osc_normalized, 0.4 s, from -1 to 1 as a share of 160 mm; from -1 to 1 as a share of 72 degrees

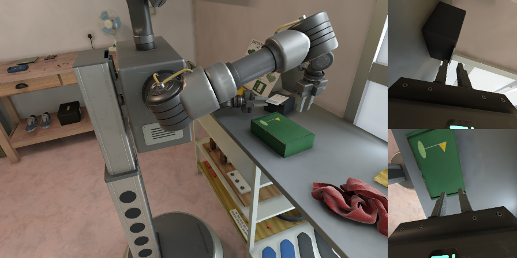R 616 -80 186, -2 14 -99, 99 11 -1, 28. L 629 214 82, 97 -23 -9, 11 4 99, 22. Base. Camera -10 -798 654, 20 83 -53, 96 -28 -7

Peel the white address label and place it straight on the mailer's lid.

[0.000, 0.000, 0.000, 0.000, 0.000, 0.000, 0.49, 0.097, -0.023, -0.015, 0.013, -0.019, -0.003, 1.00, 0.000, 0.000, 0.000]
